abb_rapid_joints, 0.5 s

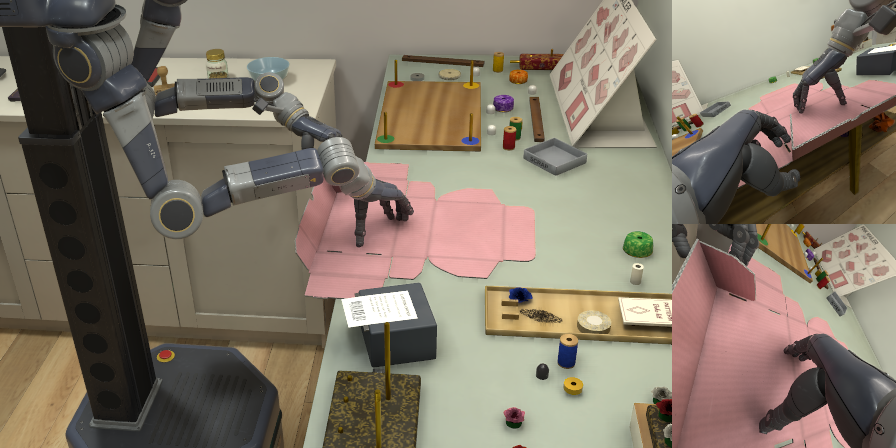R joints 15 27 -38 73 39 -64 -45, 529 -38 15, 6 -2 -100, 50 87 2, 96, tips 15 -12 123, 21 103 125, 3 108 125, -13 107 121, -28 105 102. L joints 17 -19 -4 106 53 -52 -41, 406 121 43, 22 -47 -86, -93 17 -33, 42, tips 15 -18 124, 24 -74 125, 6 -76 125, -10 -40 66, -21 -39 60. Torso joints 650. Base. Camera 702 -1519 978, -14 83 -54, 99 14 -4
T_ROB_R: MoveAbsJ [14.7,27.3,-37.7,72.7,39.3,-63.7,-44.7], vmax, fine, tool0;
T_ROB_R: g_MoveTo 96.0;
T_ROB_R: Set_thumb [14.9,-11.9,123.0];
T_ROB_R: Set_index [20.7,103.1,125.1];
T_ROB_R: Set_middle [3.2,108.0,124.7];
T_ROB_R: Set_ring [-12.5,106.9,121.4];
T_ROB_R: Set_little [-28.4,105.1,101.7];
T_ROB_L: MoveAbsJ [17.4,-19.2,-3.6,106.3,53.1,-51.5,-41.3], vmax, fine, tool0;
T_ROB_L: g_MoveTo 42.1;
T_ROB_L: Set_thumb [15.0,-17.7,124.1];
T_ROB_L: Set_index [23.7,-74.0,125.3];
T_ROB_L: Set_middle [6.2,-75.6,125.1];
T_ROB_L: Set_ring [-9.7,-39.9,65.7];
T_ROB_L: Set_little [-21.4,-38.9,59.9];
Set_torso [650.1];
Set_base [0.0,0.0,0.0];

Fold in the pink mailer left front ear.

T_ROB_R: MoveAbsJ [14.5,27.5,-37.9,71.9,39.1,-63.9,-44.5], vmax, fine, tool0;
T_ROB_R: Set_thumb [15.1,-10.6,123.8];
T_ROB_R: Set_index [20.8,104.4,124.8];
T_ROB_R: Set_middle [4.1,106.1,125.5];
T_ROB_R: Set_ring [-12.6,106.5,122.1];
T_ROB_R: Set_little [-28.3,105.1,101.7];
T_ROB_L: MoveAbsJ [16.2,-20.5,-8.0,106.2,49.9,-46.5,-38.3], vmax, fine, tool0;
T_ROB_L: g_MoveTo 23.0;
T_ROB_L: Set_thumb [15.5,-29.2,123.3];
T_ROB_L: Set_index [22.7,-66.3,124.3];
T_ROB_L: Set_middle [6.2,-69.1,124.0];
T_ROB_L: Set_ring [-9.7,-40.2,61.7];
T_ROB_L: Set_little [-20.4,-39.5,55.9];
